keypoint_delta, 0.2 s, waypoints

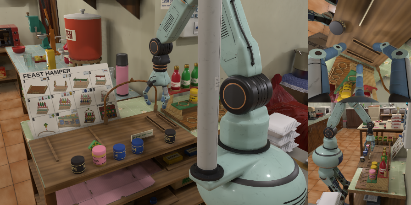R 35 469 1087, 0 100 1, -54 0 84, 67, tips 0 -42 147, 36 21 146, -36 21 147. Base. Camera 634, 1 40 92, 100 -3 0

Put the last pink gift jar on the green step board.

R465505461500500495495500503t500500500i500500500m499500500 B500500500
